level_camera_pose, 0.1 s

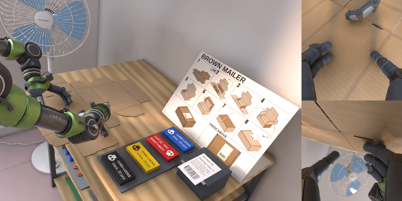R -132 620 801, -30 51 80, -79 34 -51, 44, tips 0 -32 145, 12 29 146, -12 31 147. L -250 632 809, 73 66 -15, -29 10 -95, 71, tips 0 44 145, 12 -44 147, -12 -44 147. Base. Camera 1433, 9 56 83, 99 -15 0
R467655450470551580421534449044t500500500i500500500m500500500 L438658452573566485471510405071t500500500i500500500m500500500 B500500500

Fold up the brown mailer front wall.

R467657450471552580422535449047i500504502 L437656452573567484470510405073t500502501m500498500
